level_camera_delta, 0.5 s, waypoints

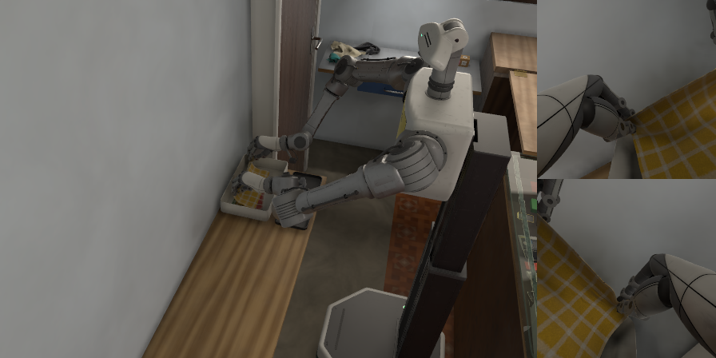R -58 1275 1592, -56 81 17, -82 -57 1, 0, tips 17 43 135, 23 54 136, 8 52 136, -12 52 132. L -107 1276 1394, -54 81 23, 78 59 -23, 0, tips 17 -44 135, 29 -52 135, 8 -52 136, -11 -51 132. Base. Camera 1371, 1 66 75, 100 -1 0

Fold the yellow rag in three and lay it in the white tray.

R503511499500502505500t503528488i497482492m498491495 L502512499501500503500t503473488i492514494m498509495r500500500 B500500500
